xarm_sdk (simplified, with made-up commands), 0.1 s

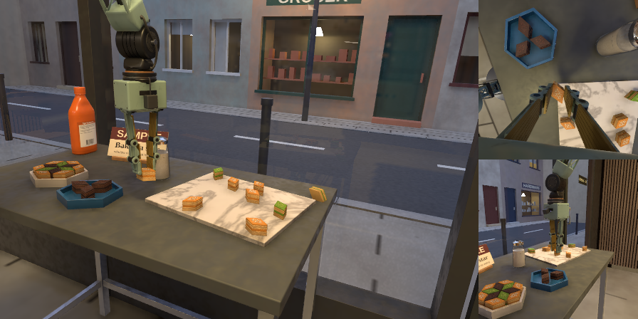R 695 37 118, 0 -2 -100, 94 -33 1, 33. Base. Camera -41 -590 420, 88 39 -28, 42 -91 5
arm.set_servo_cartesian([694.7, 37.1, 117.9, 179.6, 0.9, 70.6])
arm.set_gripper_position(158)
base.move(0.0, 0.0, 0.0)

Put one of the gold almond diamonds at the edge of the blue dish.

arm.set_servo_cartesian([696.0, 90.1, 116.9, 180.0, -0.1, 70.1])
arm.set_gripper_position(157)
